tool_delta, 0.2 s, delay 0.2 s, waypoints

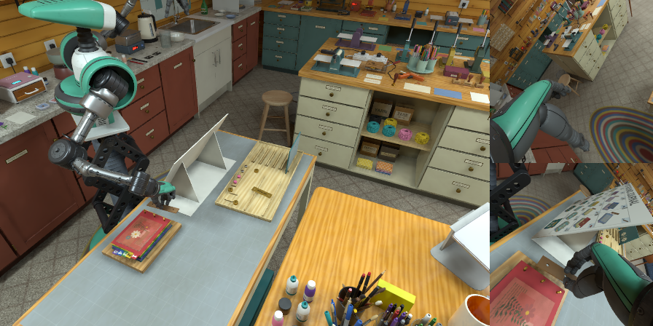R -302 863 851, 1 100 -1, 34 1 94, 9, tips 16 35 123, 23 55 124, 6 62 126, -10 43 56, -22 42 51. L -344 393 1748, 0 100 0, -83 0 -56, 96, tips 15 12 123, 21 -106 124, 4 -106 125, -13 -107 122, -28 -104 102. Base. Camera 977, 1 61 79, 100 -1 0

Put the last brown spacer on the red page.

R532499511500501511491t501507498i500500500m500493497r500500500l501499502 L500499500500500500500 B500500500
